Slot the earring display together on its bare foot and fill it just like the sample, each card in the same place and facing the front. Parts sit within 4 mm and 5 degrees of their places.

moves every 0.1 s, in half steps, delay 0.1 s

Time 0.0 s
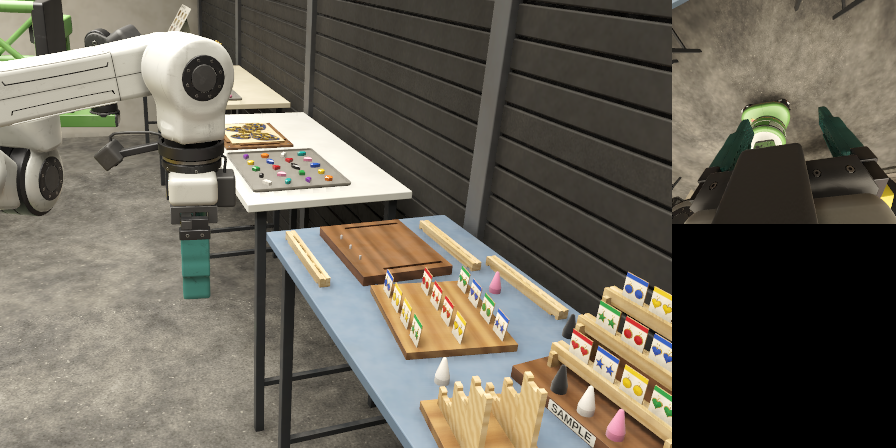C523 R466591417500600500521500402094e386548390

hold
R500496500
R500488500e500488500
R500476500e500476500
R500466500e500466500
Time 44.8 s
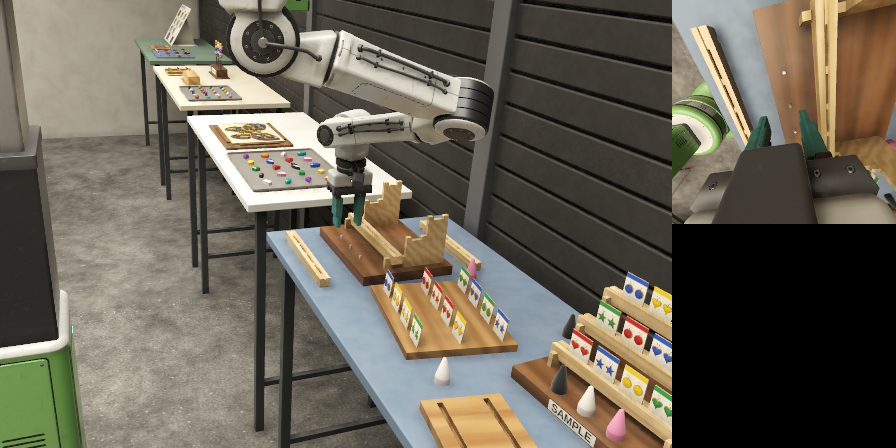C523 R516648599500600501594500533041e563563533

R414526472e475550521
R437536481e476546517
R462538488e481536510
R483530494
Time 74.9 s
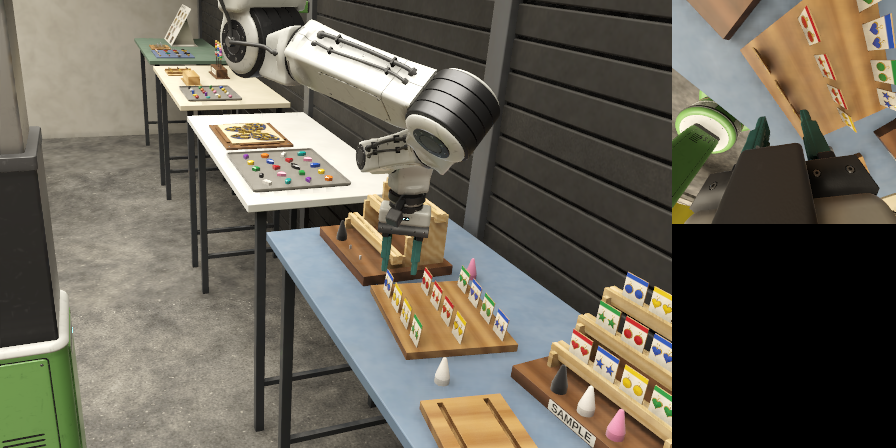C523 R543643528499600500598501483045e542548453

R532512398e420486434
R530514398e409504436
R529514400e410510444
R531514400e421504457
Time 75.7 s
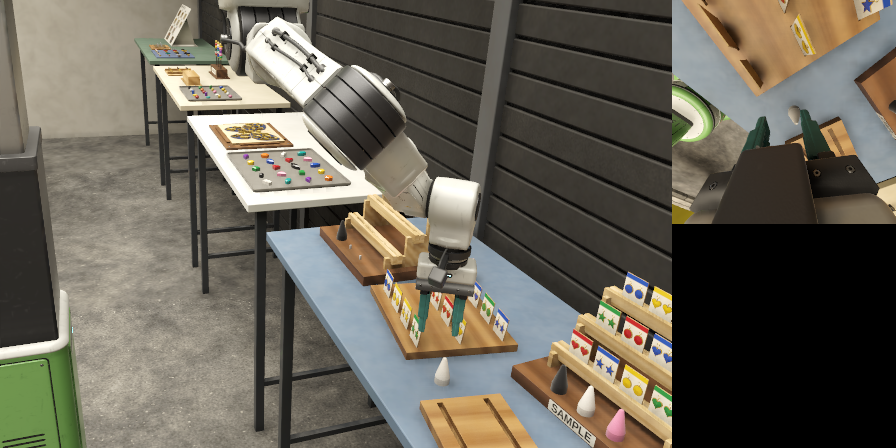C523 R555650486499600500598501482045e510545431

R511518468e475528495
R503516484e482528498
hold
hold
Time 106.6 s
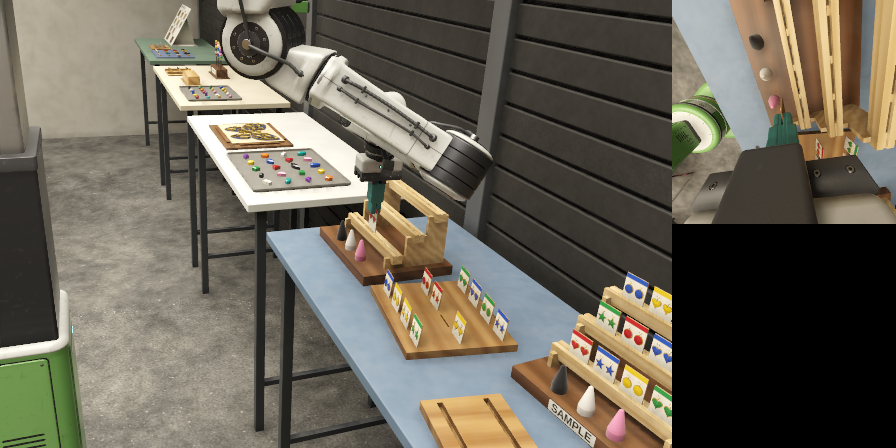C523 R531635595498600508596500530001e557580511

R487506610506494501500e499502602
R490512606506494501500e492502594
R496518587504496501500
R499524565504496501500
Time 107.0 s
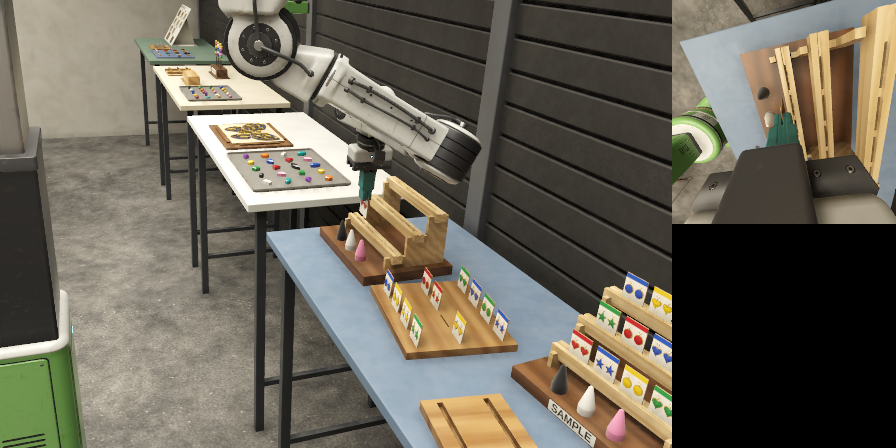C523 R528636615497599510594500533001e557580528

R500524537
R501520515
hold
R502502498
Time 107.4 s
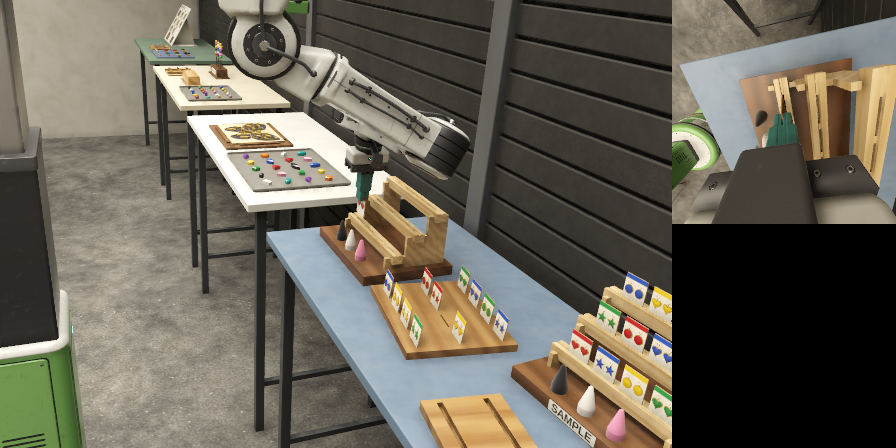C523 R528641625496599511594500534001e554581536

hold
hold
hold
R500502500
R500506498
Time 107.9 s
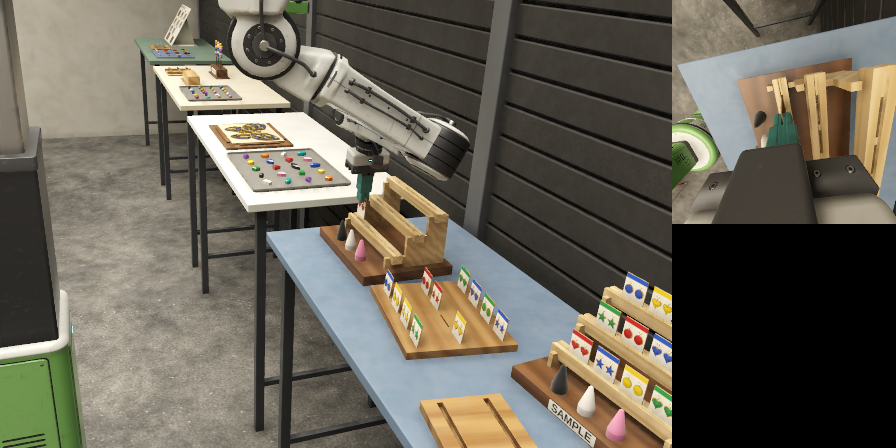C523 R528641625496599512594500534001e554582535

R502510498
R502510498
R500510500
R500508498498502500500
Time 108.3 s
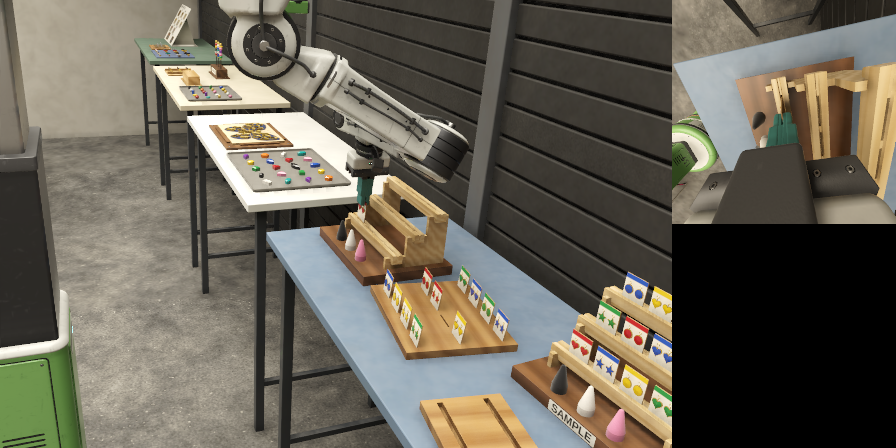C523 R529644624496599512594500534001e554583535

R500506498496502499500
R500506502492500498500
R499508504489500496500
R499508504489500496500
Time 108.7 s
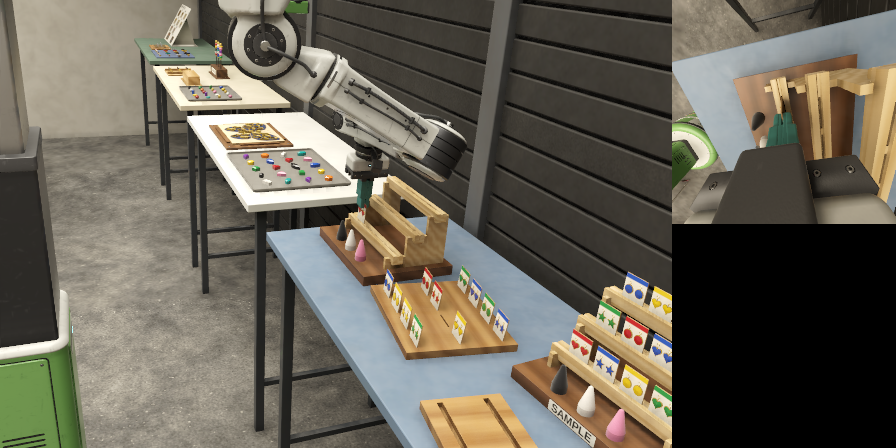C523 R529645624497600507594500534001e553583537

R499508504491500496500
R497506504493500496500
hold
R500500502498500500500
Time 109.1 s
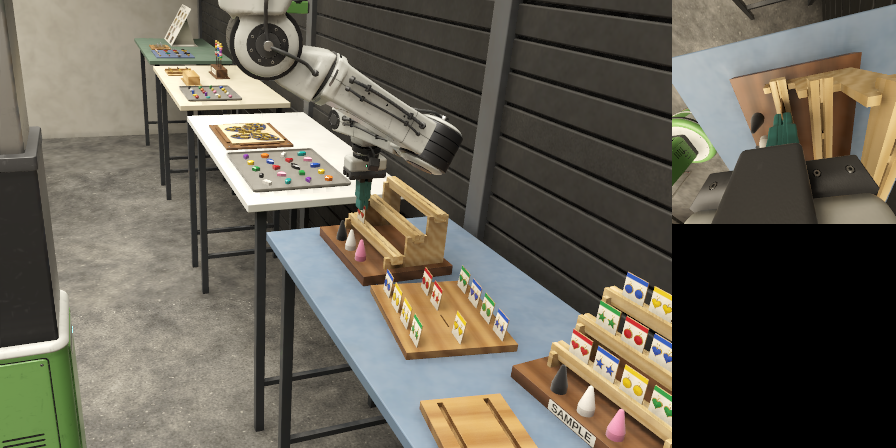C523 R528647625500600501594500534001e552582542

hold
R500500500
hold
R500500500500500500513
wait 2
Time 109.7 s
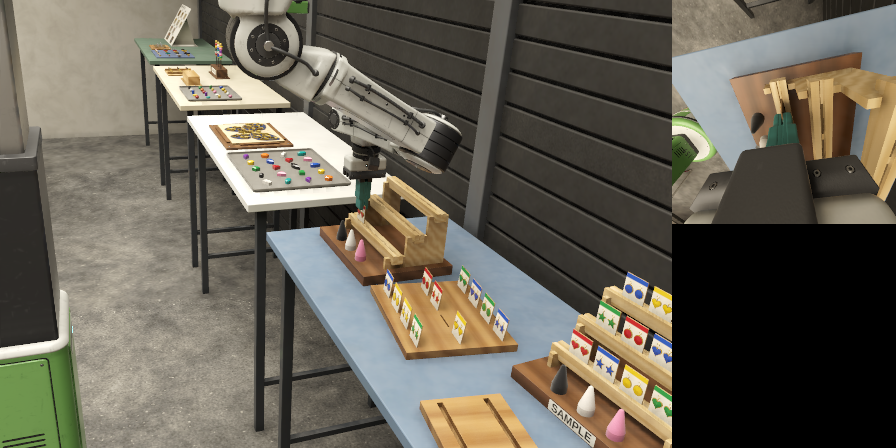C523 R528647625500600500594500534001e552581543

hold
hold
hold
R498494500
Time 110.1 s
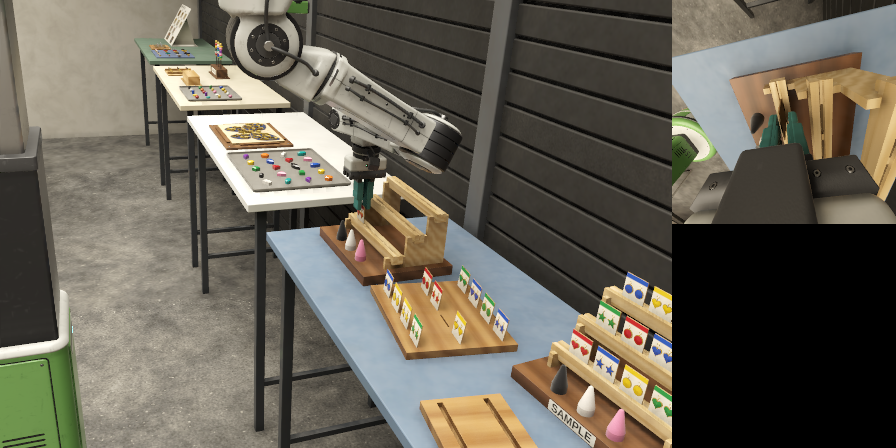C523 R528647625500600500594500534014e552581543

R498482500
R504470493500500500510
R513460478e519478477
R523456458500502500500e526476456
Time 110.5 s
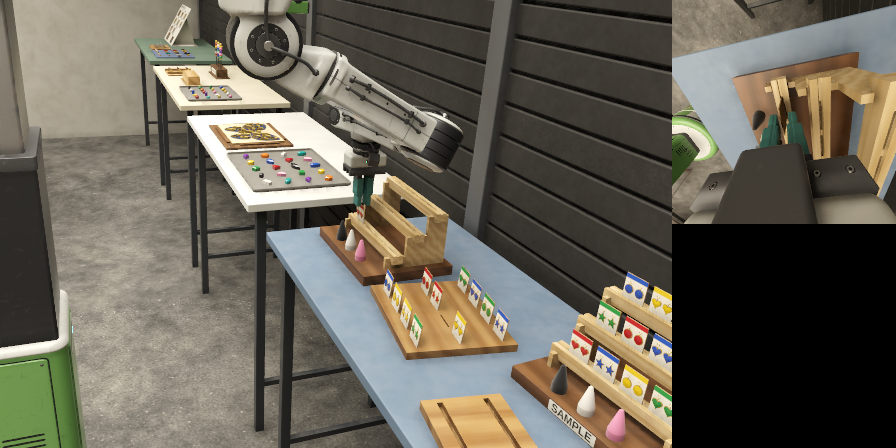C523 R528644625500600500594500534014e553580543

R536464434500504500500e525484428
R547476414500504500500e522492406
R552486407500504500500e517492397
R553494405500504500500e512490396
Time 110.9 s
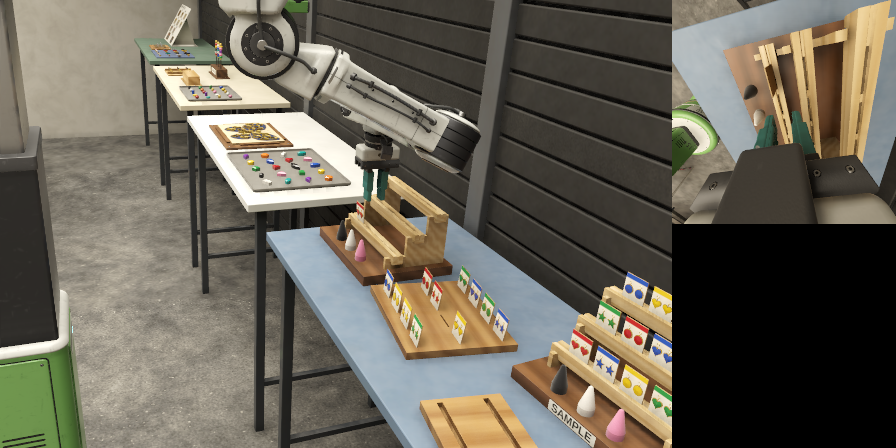C523 R536636612500600501595500532024e558577528

R553498405500504500500
R553500405498504500500
R551504402
R551506404500504500500
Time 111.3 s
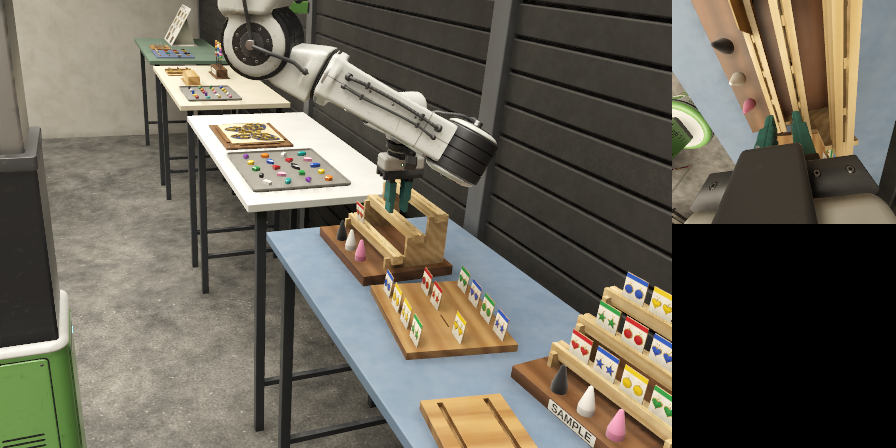C523 R547636591500600501596500529024e559575506

R551508404
R553508405498502500500e478478410
R553510405498502500500e477474415
R553512405500504500500
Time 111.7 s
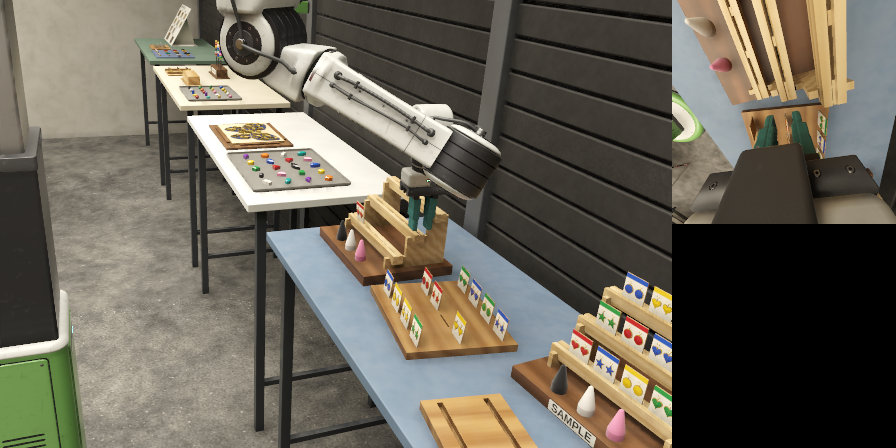C523 R558637570500600501596500527024e555572484

R553512405
R551512404500504500500
R552516407
R552518407498504500500
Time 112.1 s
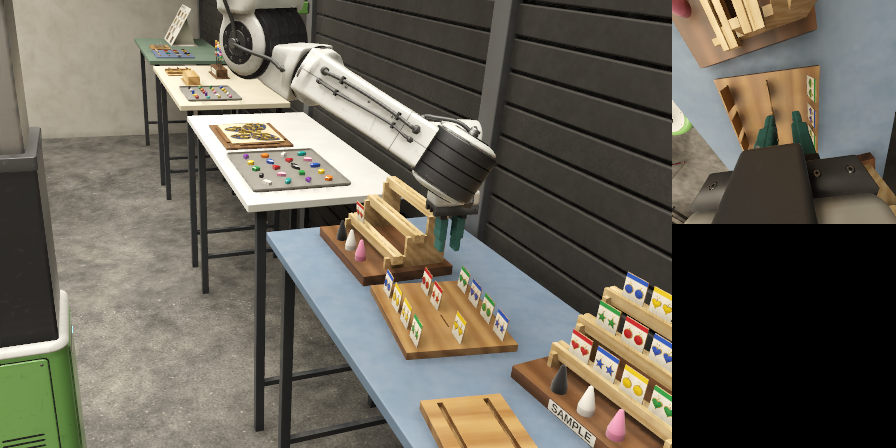C523 R570640550500600501597500524024e547568467

R550518406
R550520406500504500500e470480457
R550522408500504500500
R546524418500504500500
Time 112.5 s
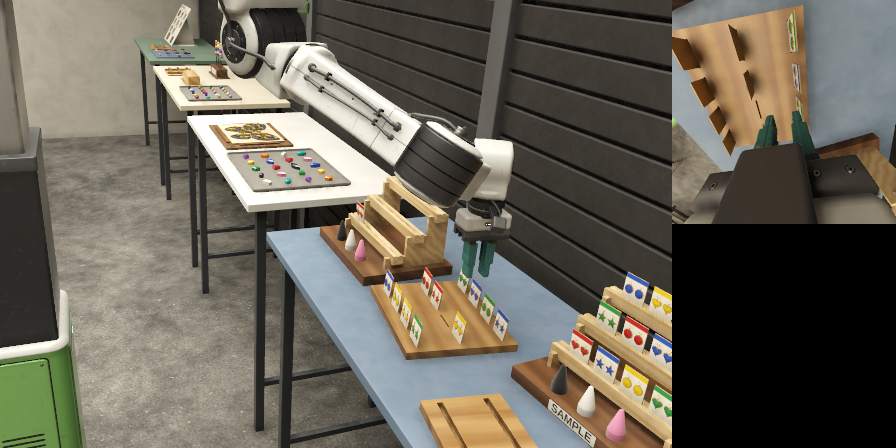C523 R581644529500600501598500522024e540565456

R536524434500504500500
R526522452
R514518474
R504514491
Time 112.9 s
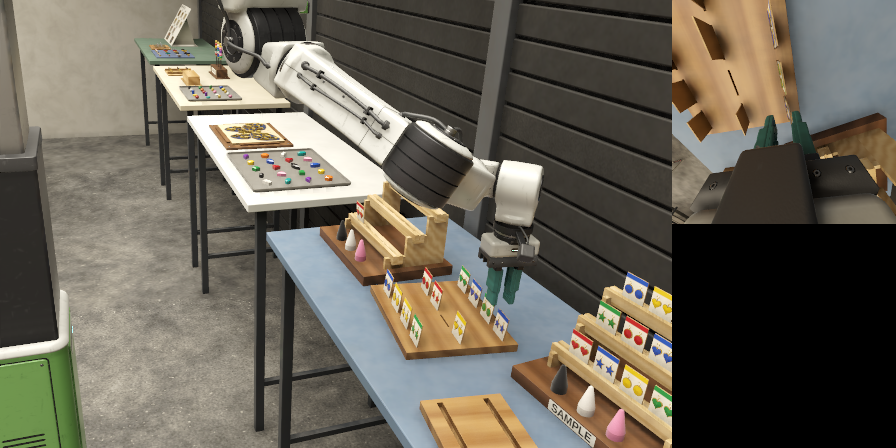C523 R589650515499600501598500520024e536564452

hold
R500502500
hold
hold
hold
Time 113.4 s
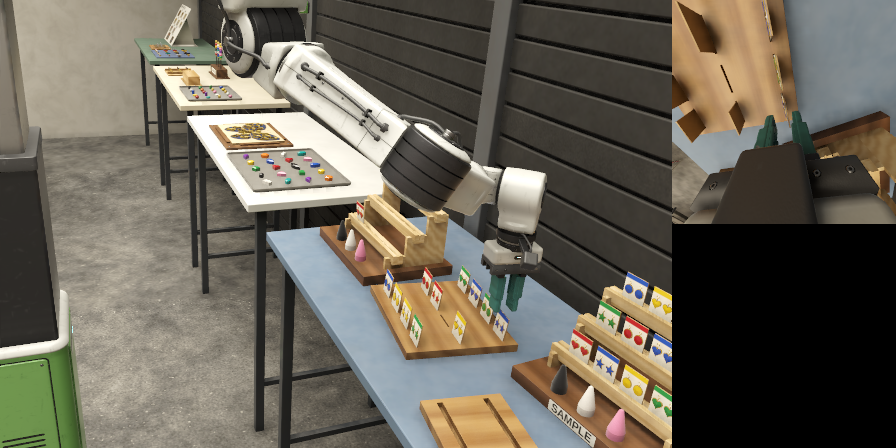C523 R590652513500600501598500519024e535565452

R500506500498502500500
R500514500
R500520502
R500522502
R500520500
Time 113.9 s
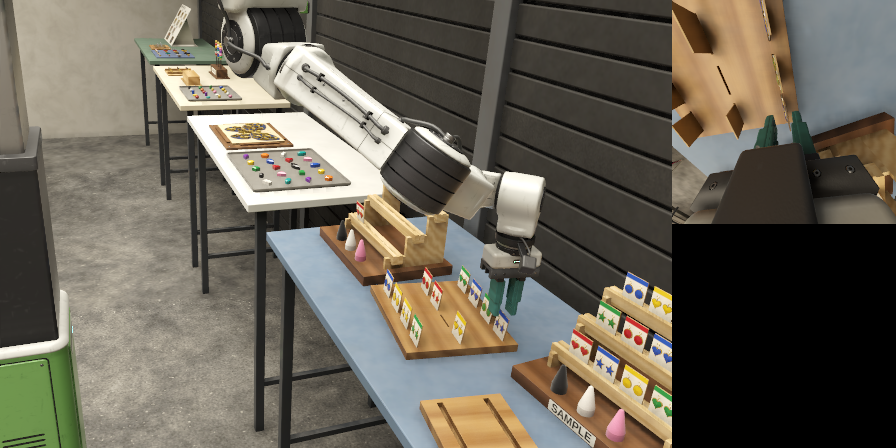C523 R590654513500600500598500519024e536567453

R500514500
hold
hold
R500498500500500500476
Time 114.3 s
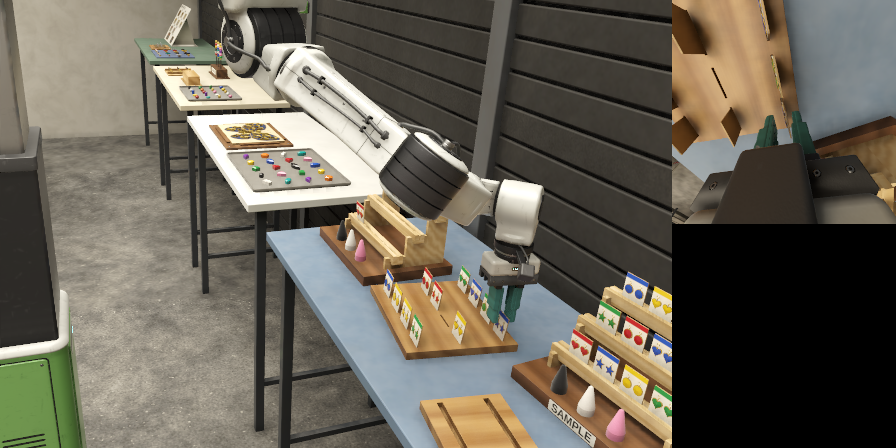C523 R590657513500600500598500519024e535569454

hold
hold
R500500500
hold
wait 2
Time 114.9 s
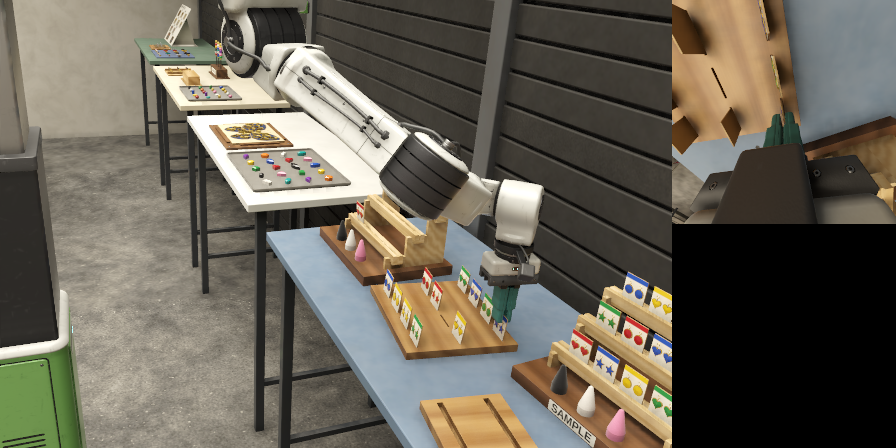C523 R590657513500600500598500519002e536569454

hold
R500498500
R500486500
R498472502
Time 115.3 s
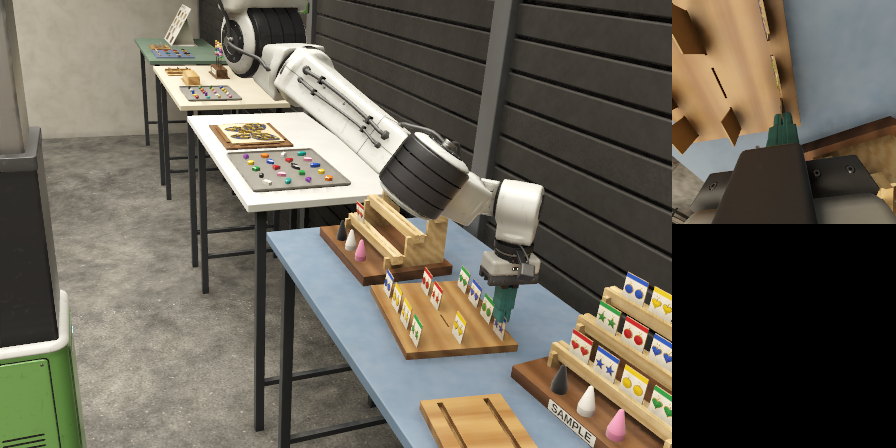C523 R590656513500600500598500519001e536568454

R489452512
R478438526502498500500e504468489
R460438545502496500500e508470493
R444448562504496501500
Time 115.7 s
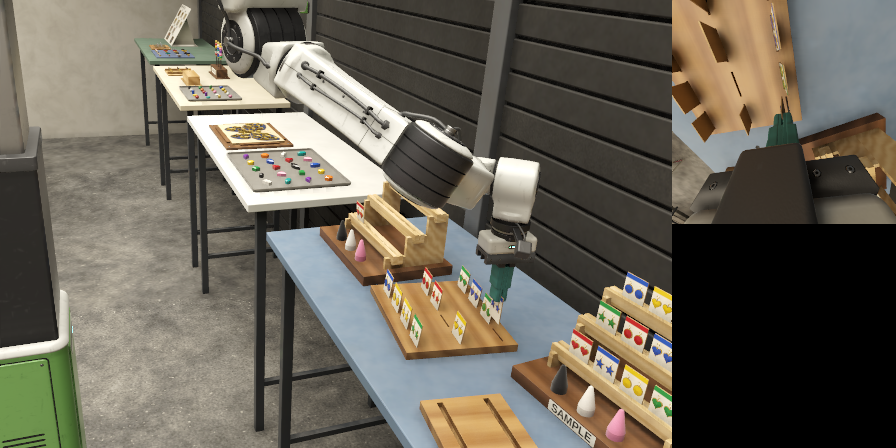C523 R587646517500600501598500520001e536564452

R437458577504496501500
R436468583504496503500
R435478584504496503500
R437482585502496500500
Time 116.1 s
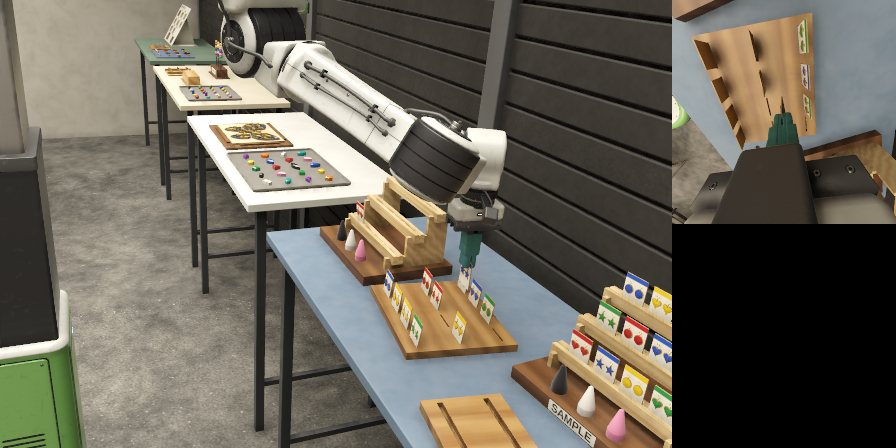C523 R571637536499600503597500523001e540564456

R438486589502496500500
R440490592504496503500e537520557
R444492592504496501500
R446494593502496500500
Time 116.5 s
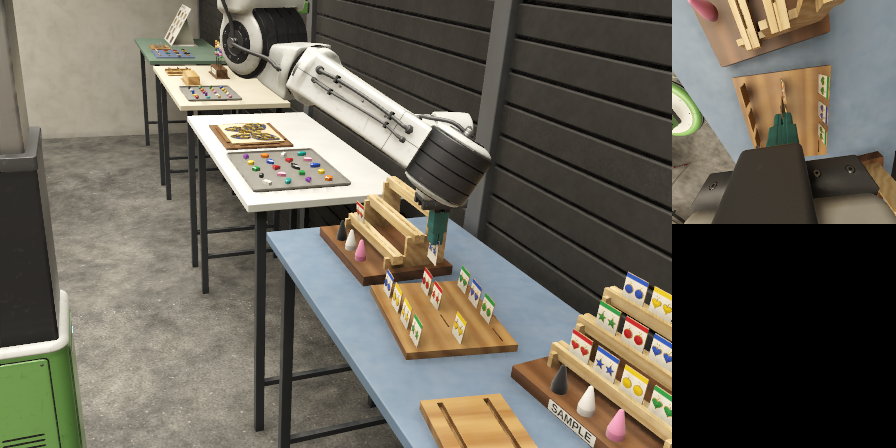C523 R560635553498600505597500525001e545568464

R445496595504496501500
R447498595
R451502596504496503500
R455504597
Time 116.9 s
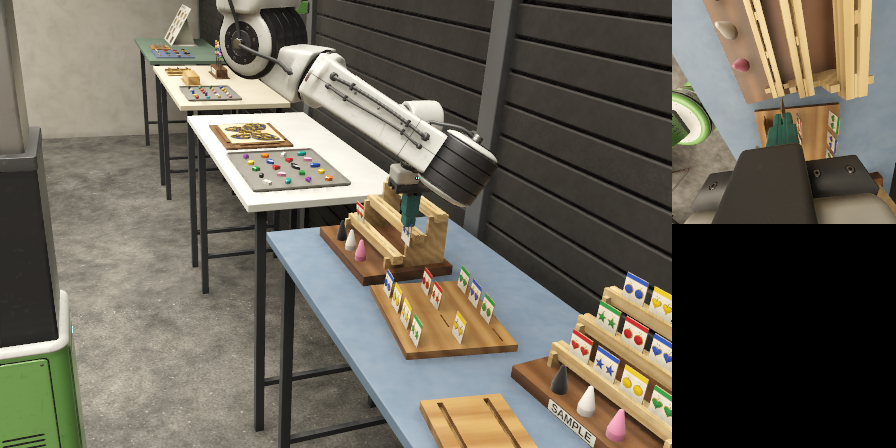C523 R548635574498600507596500528001e553574481

R455506599504496501500e520518598
R457506599504496501500
R461510596504496501500
R466514593504496501500
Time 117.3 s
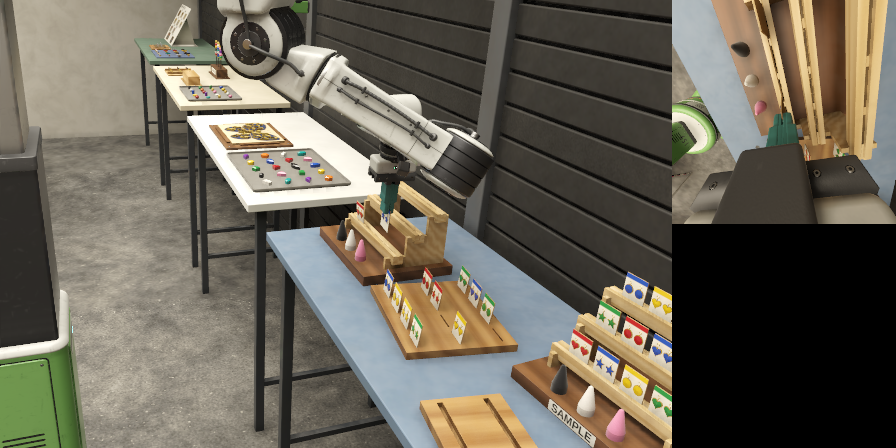C523 R539636595496600508595501531001e557578503

R471516578504496501500
R479516559504496501500
R489518532
R495516513
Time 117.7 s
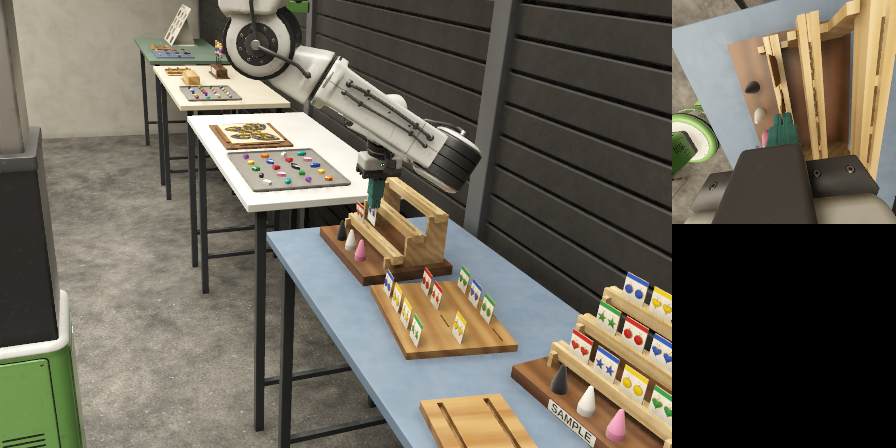C523 R534640610495599510594501534001e556582520

R499508504
hold
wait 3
R500502498
R498506498502498498500
